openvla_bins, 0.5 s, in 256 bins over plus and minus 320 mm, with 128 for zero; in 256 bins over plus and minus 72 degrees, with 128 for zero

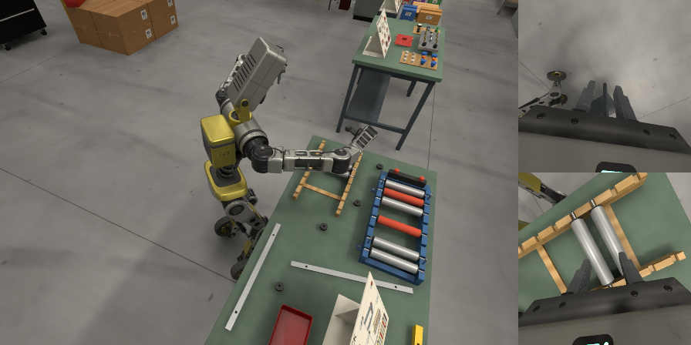R 436 -87 1478, -30 43 85, 67 -54 51, 50. L 107 -595 1883, -1 67 75, 95 -23 23, 34. Base. Camera 1155, 2 -67 -74

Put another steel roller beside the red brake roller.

123 120 141 128 112 110 116 128 128 128 128 128 128 78 128 128 128
